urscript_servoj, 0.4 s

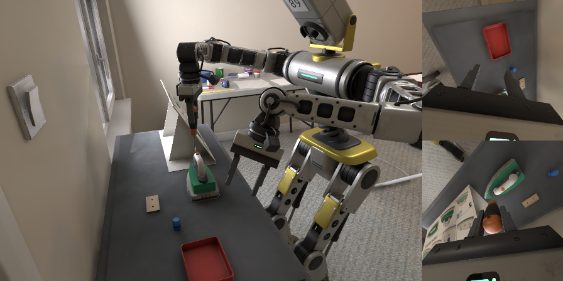R joints 103 26 -91 82 -79 97 -87, 494 -108 245, 0 0 -100, 61 80 0, 33. L joints 93 55 -88 109 73 -80 -71, 507 240 191, 41 2 -91, 74 -59 32, 54. Torso joints 400. Base. Camera 783 717 574, -35 -83 -43, -91 41 -4
servoj([1.8027, 0.4522, -1.5875, 1.4233, -1.3767, 1.6868, -1.5103]) # right
rq_move(179) # right
servoj([1.6220, 0.9681, -1.5443, 1.8989, 1.2703, -1.3899, -1.2464]) # left
rq_move(130) # left
set_torso([0.400])
set_base([0.000, 0.000, 0.0000])

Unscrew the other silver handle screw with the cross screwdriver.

servoj([1.7625, 0.4559, -1.5302, 1.4254, -1.4140, 1.7240, -2.3794]) # right
rq_move(254) # right
servoj([1.6221, 0.9678, -1.5442, 1.8981, 1.2707, -1.3900, -1.2470]) # left
set_base([0.000, 0.000, -0.0003])
